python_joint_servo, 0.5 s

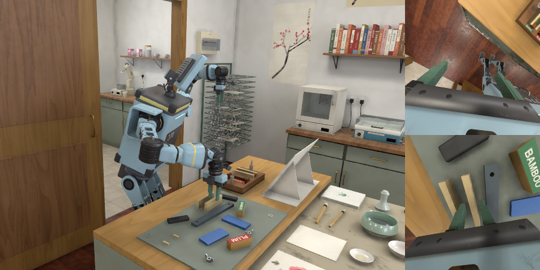R joints 96 67 -88 106 83 -82 -28, 448 -376 62, 0 0 -100, 93 -38 0, 31. L joints 28 124 20 117 134 -97 33, 304 373 402, 0 0 -100, 0 -100 0, 110. Torso joints 463. Base. Camera 717 -1746 742, -23 94 -26, 97 25 4
right.servo_j([1.679, 1.172, -1.533, 1.855, 1.442, -1.430, -0.494])
right.gripper.move(0.031)
left.servo_j([0.494, 2.169, 0.348, 2.041, 2.339, -1.698, 0.582])
left.gripper.move(0.110)
torso.move(0.463)
base.move(0.000, 0.000, 0.000)

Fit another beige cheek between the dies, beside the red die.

right.servo_j([1.649, 1.167, -1.542, 1.842, 1.421, -1.396, -0.498])
